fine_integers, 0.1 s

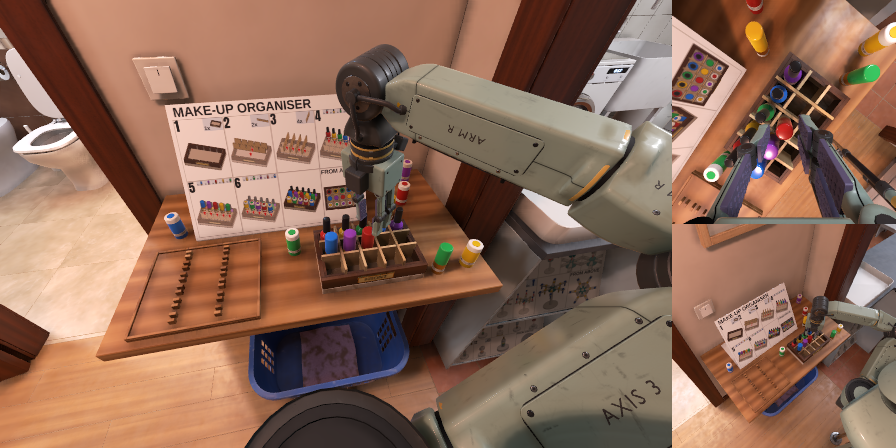R 617 -61 128, 10 -9 -99, -68 -73 0, 36. Base. Camera 238 1 475, 72 1 -70, 1 -100 0
61664,-6148,12846,28719,-11266,1896,3588,0,0,0

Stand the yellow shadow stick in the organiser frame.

64078,-7216,16046,29039,-10955,1386,3739,-7,5,1
